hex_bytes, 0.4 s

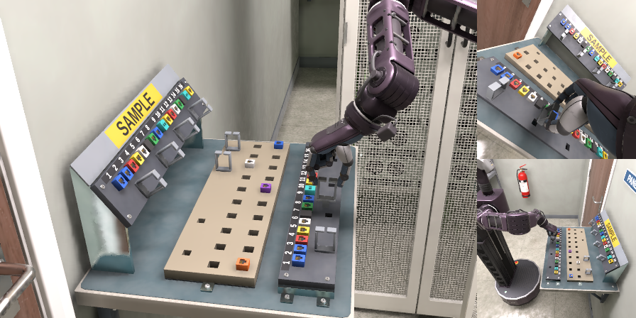R 135 499 835, -1 100 0, -98 -1 20, 18, tips 13 18 104, 13 59 105, 6 38 53, -9 36 47, -18 35 43. Base. Camera 597, -2 47 88, 100 5 0

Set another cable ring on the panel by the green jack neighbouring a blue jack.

7F57C4886800800800F59800800800800800800800800800800800800800800800800800800
